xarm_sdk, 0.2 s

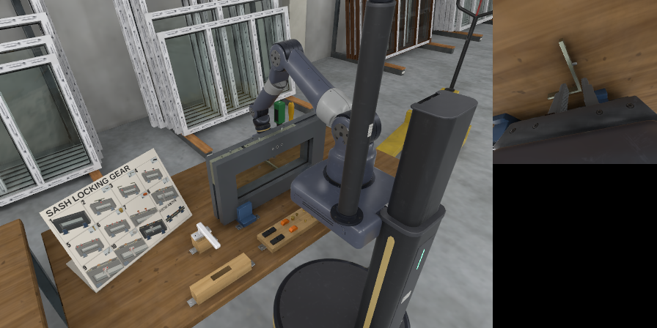R 518 -36 795, -32 0 -95, 1 -100 0, 28. Base. Camera -458 743 1629, 68 -45 -57, -58 -81 -6
arm.set_servo_cartesian([518.2, -36.3, 795.3, -179.9, 18.6, 0.5])
arm.set_gripper_position(216)
base.move(0.0, 0.0, 0.0)

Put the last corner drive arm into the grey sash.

arm.set_servo_cartesian([515.2, -37.3, 779.6, -179.9, 18.6, 1.0])
arm.set_gripper_position(147)
